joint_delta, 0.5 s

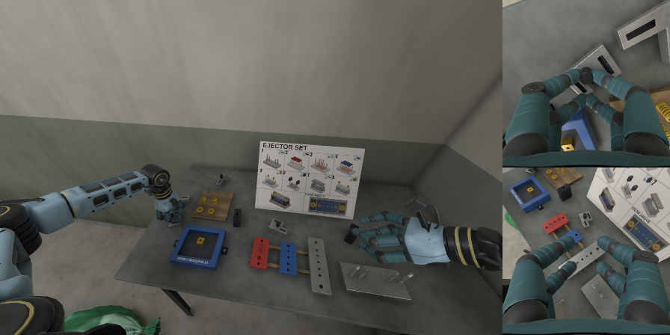R joints 2 52 10 135 -94 78 -109, 416 -183 251, 38 65 -66, 86 -52 -1, 26, tips 19 -21 131, 19 21 131, -19 21 131, -19 -21 131. L joints 58 74 -75 90 -99 74 8, 451 433 40, 0 0 -100, 99 -15 0, 9, tips 19 12 129, 19 -12 130, -19 -5 130, -19 5 130. Torso joints 760. Base. Camera 136 23 622, 76 20 -62, 26 -97 0

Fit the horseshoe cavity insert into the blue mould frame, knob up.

R497500503501500500499501t500499500i500501500m500501500r500499500 L514511511517507527523491t500472482i500541467m500539463r500461463
